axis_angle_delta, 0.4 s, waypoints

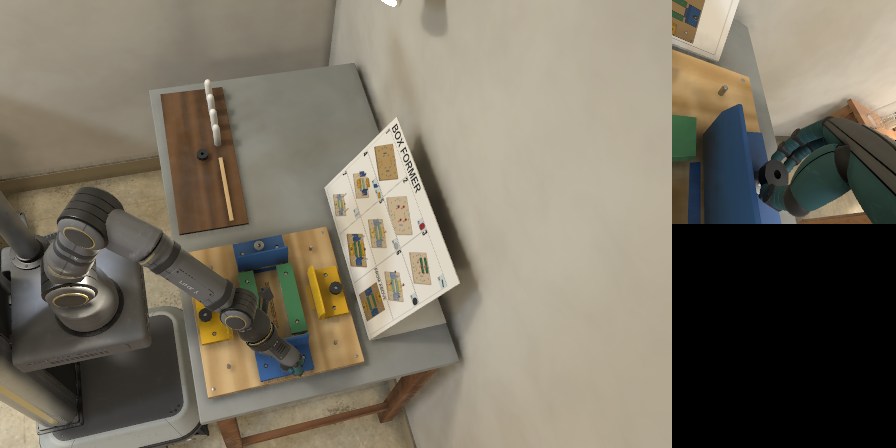R 460 -238 62, 0 0 -100, 68 -73 0, 22, tips 13 22 104, 20 57 105, 5 57 105. Base. Camera 354 -593 1375, 20 44 -88, 97 -24 9

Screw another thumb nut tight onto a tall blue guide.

position: 0.0 0.0 -0.8; rotation: -0.38 -0.81 -0.45 0.4; gripper: 0.8; thumb: 0.1 1.6 -0.5; index: -0.1 -0.8 -0.2; middle: 0.1 -0.7 -0.2
base: 0.0 0.0 0.0
